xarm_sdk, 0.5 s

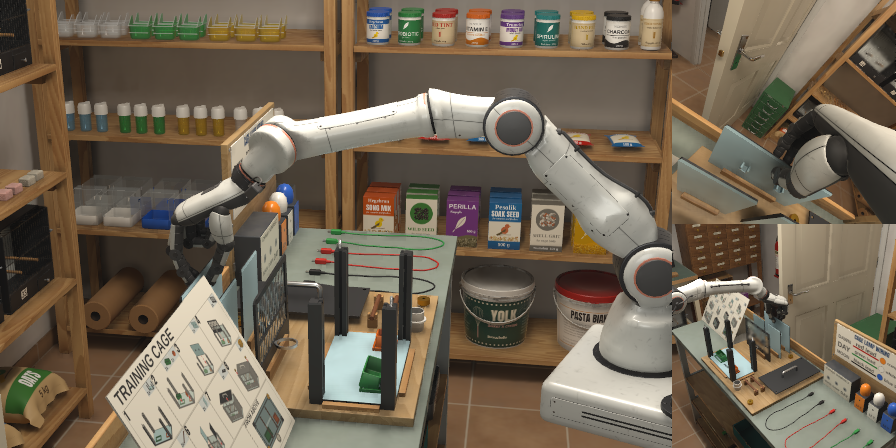R 795 339 193, 5 2 -100, 93 36 5, 14, tips 22 50 176, 34 85 178, 9 84 177, -14 57 94, -30 55 84. Base. Camera -323 1701 889, 49 -81 -32, -86 -52 -1
arm.set_servo_cartesian([795.3, 339.4, 192.9, 177.0, 0.0, 111.3])
arm.set_gripper_position(85)
arm.move_thumb(21.9, 49.5, 176.0)
arm.move_index(33.6, 85.3, 177.7)
arm.move_middle(9.2, 83.8, 177.2)
arm.move_ring(-13.9, 57.3, 93.6)
arm.move_little(-30.3, 55.5, 84.1)
base.move(0.0, 0.0, 0.0)

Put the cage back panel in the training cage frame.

arm.set_servo_cartesian([795.4, 339.1, 190.5, 176.9, 0.0, 111.3])
arm.set_gripper_position(34)
arm.move_thumb(21.0, 53.5, 176.9)
arm.move_index(33.4, 79.3, 178.2)
arm.move_middle(8.9, 78.9, 178.2)
arm.move_ring(-14.3, 57.3, 94.5)
arm.move_little(-29.4, 55.5, 84.5)
